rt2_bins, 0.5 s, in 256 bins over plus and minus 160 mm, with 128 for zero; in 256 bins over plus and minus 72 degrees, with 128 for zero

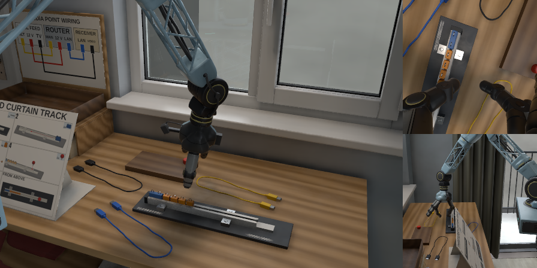R 673 -183 91, -2 19 -98, 88 46 7, 37, tips 0 -31 176, 30 119 162, 0 29 178, -30 114 165. Camera -116 -736 666, 76 50 -42, 55 -83 1

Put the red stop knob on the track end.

0 197 182 128 115 125 201 187 128 128 128 128 129 127 128 128 128 128 131 125
